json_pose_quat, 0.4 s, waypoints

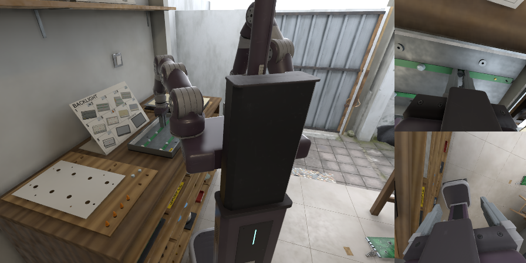R 334 -103 152, 0 0 -100, 0 -100 0, 94. L 569 274 30, -1 0 -100, 87 -49 -1, 15. Base. Camera -607 278 637, 85 -16 -50, -19 -98 -1
{"right": {"position": [0.334, -0.103, 0.152], "rotation": [0.001, 1.000, 0.000, -0.001], "gripper": 0.094}, "left": {"position": [0.569, 0.274, 0.030], "rotation": [0.001, -0.863, -0.506, 0.004], "gripper": 0.015}, "base": [0.000, 0.000, 0.000]}

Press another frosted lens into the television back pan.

{"left": {"position": [0.569, 0.274, 0.020], "rotation": [-0.004, -0.862, -0.506, 0.000], "gripper": 0.000}}
